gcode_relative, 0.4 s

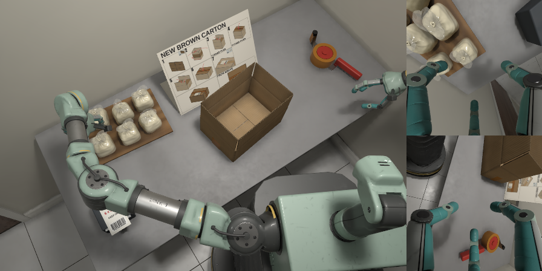R 518 -320 211, 11 63 -77, 92 22 32, 66, tips 0 -41 147, 36 21 147, -35 20 146. L 439 694 203, 3 13 -99, -96 -27 -7, 108, tips 0 62 147, 54 -31 147, -54 -31 147. Base. Camera -50 323 1252, 40 -3 -92, -9 -100 0

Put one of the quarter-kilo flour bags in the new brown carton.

T1 G91 G1 X-0.2 Y-0.6 Z-0.1 A0.0 B0.0 C0.0 S66.7
T2 G91 G1 X0.1 Y-0.7 Z0.6 A0.0 B0.0 C0.0 S108.9
M100 (base) -1.5 12.9 -2.5
